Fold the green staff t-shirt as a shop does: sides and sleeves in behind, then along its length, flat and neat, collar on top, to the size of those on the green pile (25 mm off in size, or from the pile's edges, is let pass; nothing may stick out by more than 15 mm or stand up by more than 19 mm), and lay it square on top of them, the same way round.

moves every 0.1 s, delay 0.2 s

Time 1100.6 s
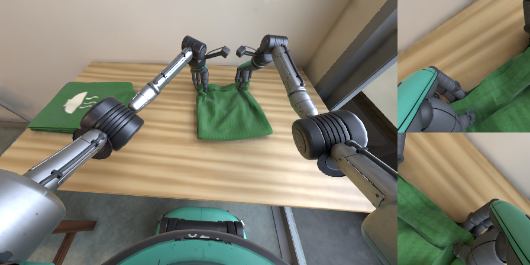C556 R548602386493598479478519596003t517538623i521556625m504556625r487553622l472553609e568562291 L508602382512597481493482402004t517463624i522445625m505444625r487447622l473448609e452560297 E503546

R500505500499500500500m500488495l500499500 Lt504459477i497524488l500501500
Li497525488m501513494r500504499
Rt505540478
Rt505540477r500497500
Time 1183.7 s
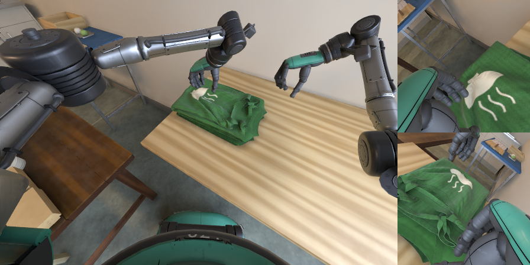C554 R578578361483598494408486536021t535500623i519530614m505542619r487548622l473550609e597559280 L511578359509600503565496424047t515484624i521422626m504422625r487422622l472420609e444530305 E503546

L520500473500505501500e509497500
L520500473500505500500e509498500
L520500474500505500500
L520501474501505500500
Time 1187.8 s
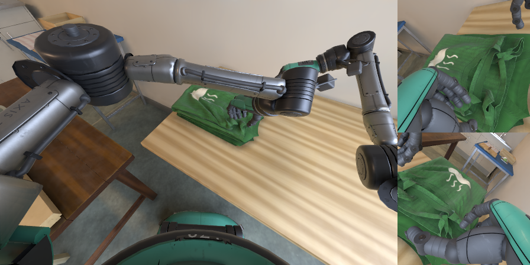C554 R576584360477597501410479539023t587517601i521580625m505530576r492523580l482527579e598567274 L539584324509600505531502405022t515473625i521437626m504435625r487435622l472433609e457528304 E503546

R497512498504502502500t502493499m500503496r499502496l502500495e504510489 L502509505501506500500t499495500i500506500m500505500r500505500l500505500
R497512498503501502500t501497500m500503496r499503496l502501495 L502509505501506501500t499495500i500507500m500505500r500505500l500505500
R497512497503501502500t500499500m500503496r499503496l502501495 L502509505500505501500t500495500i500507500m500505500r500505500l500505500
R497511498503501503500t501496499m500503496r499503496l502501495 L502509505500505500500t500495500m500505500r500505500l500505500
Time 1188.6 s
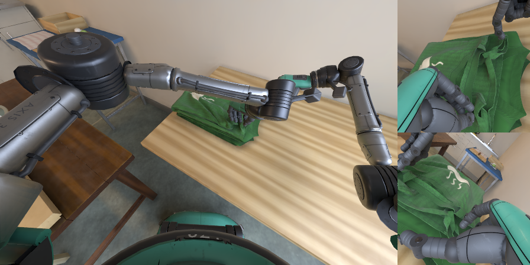C554 R574593359471595511413469539036t589509600i521580625m505539565r491529567l481529568e599574267 L541592329508600504515503401000t515462625i521449626m504447626r487447622l472446609e456531304 E503546

R498507499502501501500t500497500r499503497l501502496 L502507503500502501500t501492497i500505498m500502499
R498506500t500501500r499504497l501502496 L501507502500502501500i500504498
R499503500501500500500t500503500r500504497l501502496 L501504501t501496499i499503499
Rt501498500r500504497l500502496 Li499503499
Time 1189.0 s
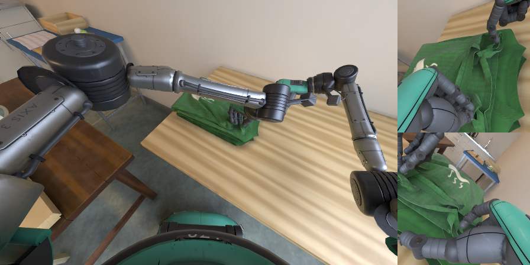C554 R573597359469594514414466539037t589508600i521580625m505541564r491532563l481531563e598576265 L542595330507600504512503401000t515459624i521449626m504450625r487449622l472447609e457532304 E503546

Rt500498500l500503497
Rt499501500l500503497
R500500500t499502500r499501499l500503497
Rt501498499l500503497
Rt501498500l500502498
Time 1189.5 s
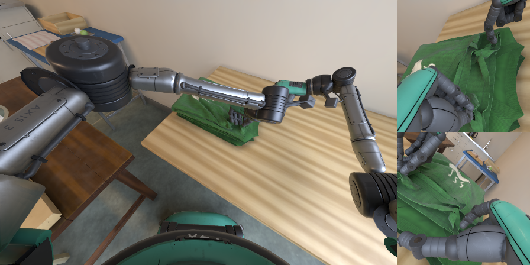C554 R573598359469594514414466539035t589510600i521580625m505541564r491537559l480536557e598577265 L542596330506600504511503401000t515459624i521449626m504450625r487449622l472447609e457532304 E503546

Rt500502500
Rt499503501
Rt500498500
Rt500498500
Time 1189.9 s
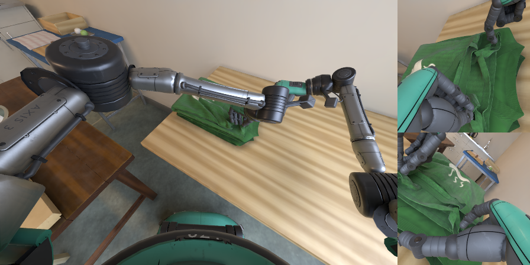C554 R573598359469594514414466539035t589510600i521580625m505541564r490538558l479537555e598577265 L542596330506600504511503401000t515459624i521449626m504450625r487449622l472447609e457532304 E503546

Rt500501500
hold
Rt500498499
Rt500498500
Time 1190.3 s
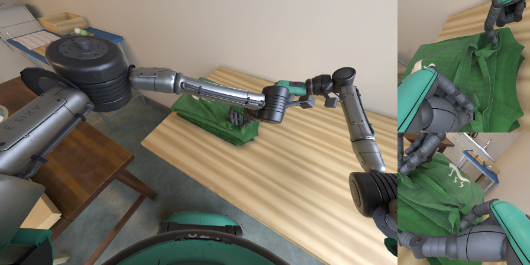C554 R573598359469594514414466539035t589510600i521580625m505541564r490538558l479537555e598577265 L542596330506600504511503401000t515459624i521449626m504450625r487449622l472447609e457532304 E503546

Rt499501500
hold
Rt501498499
Rt501498500
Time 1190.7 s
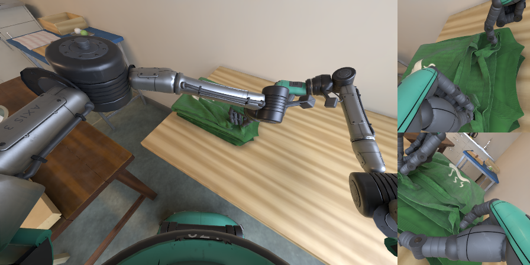C554 R573598359469594514414466539035t588510600i521580625m505541564r490538558l479537555e598577265 L542596330506600504511503401000t515459624i521449626m504450625r487449622l472447609e457532304 E503546

Rt500502500 Li500503499
Rt499503500
Rt500498500
Rt500498500
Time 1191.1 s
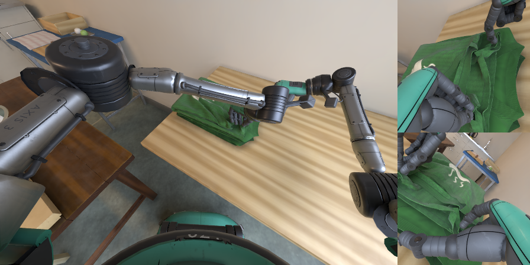C554 R573598359469594514414466539034t589511600i521580625m505541564r490538558l479537555e598577265 L542596330506600504511503401000t515459624i521449626m504450625r487449622l472447609e457532304 E503546

Rt499502500
Rt499503500
Rt501497499
Rt501497500
Rt500501500
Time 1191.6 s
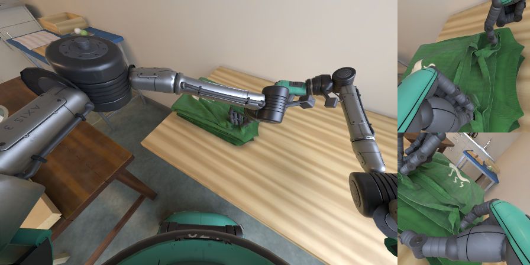C554 R573598359469594514414466539034t588511600i521580625m505541564r490538558l479537555e598577265 L542596330506600504511503401000t515459624i521449626m504450625r487449622l472447609e457532304 E503546

Rt499503500
Rt500498500 L500501500i500502499
R500501499t500498500 L500502500
R500503499t500502500 L500504500
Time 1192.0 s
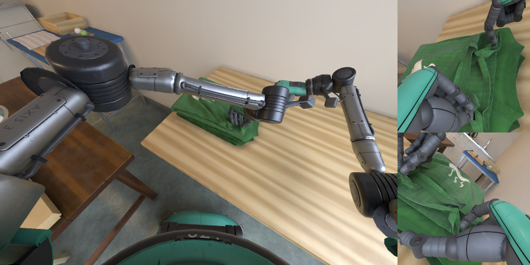C554 R573598359469594514414466539034t589511600i521580625m505541564r490538558l479537555e598577265 L542596330506600504511503401000t515459624i521449626m504450625r487449622l472447609e457532304 E503546

R501504500t499503500 L500504500
R501504500t501498500 L500505500t500495498i499507498r500504500l500503500
R500504500t500498500 L501505500t501489496i499510497m500502499l500504500
R500505499t500501500 L501505500t502486495i498512496m500503499
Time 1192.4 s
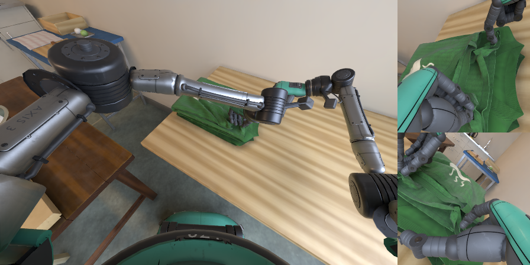C554 R573599359469594514414466539034t589511600i521580625m505541564r490538558l479537555e598577265 L542597330507600504511503401000t515458624i522448626m504450625r487449622l472447609e457533304 E503546

R500505499t499502500 L502504501l501502500
R500505500t501497499 L502504502e502509499
R500504501t500498500 L503503503e502512499
R500504501t500501500 L504503503e502512499
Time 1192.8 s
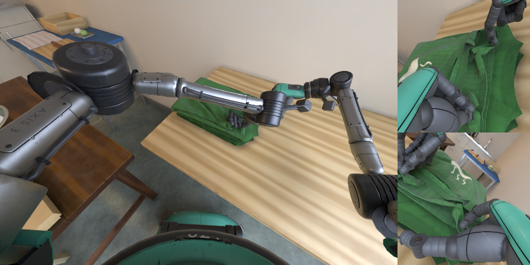C554 R573601358469594514414466539035t589511600i521580625m505541564r490538558l479537555e598577264 L543599331506600504511503401000t513458624i521451625m504451625r487453622l472451609e458535303 E503546

R499504501 L504503504e503511499
R498504501t500498500 L504502504e503510499
R498503501t500498500 L504501503e503509498
R498503501t499501500 L503501503e502509498
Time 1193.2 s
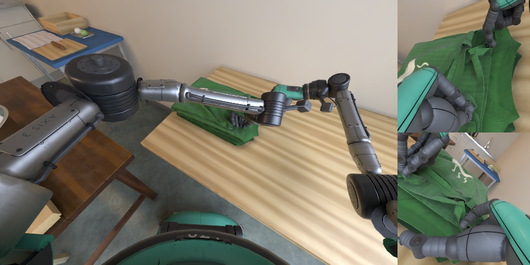C554 R573603359469594514414466539035t589510600i521580625m505541564r490538558l479537555e597578265 L544600332506600504511503401000t513458624i520451625m504451625r487453622l473451609e459539303 E503546

R498502502 L502501502e502509498
R498502501t501498500 L501501502e501508499
Rt501498500
Rt500501500
